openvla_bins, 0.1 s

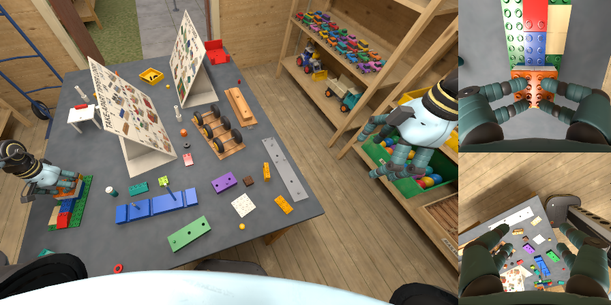R 310 5 398, -8 55 83, -12 82 -56, 76, tips 18 -46 131, 19 46 131, -19 46 131, -19 -46 131. L -566 126 663, 2 55 83, -99 14 -7, 15, tips 19 15 107, 19 -17 107, -19 -15 109, -19 14 108. Base. Head 4 56. Camera 1466, 0 -56 -83

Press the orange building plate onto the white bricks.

128 128 128 128 128 128 173 128 128 128 128 128 128 128 128 128 128 128 128 128 128 128 128 128 128 43 128 128 128 128 129 128 128 128 128 128 128 128 128 128 128 128 128
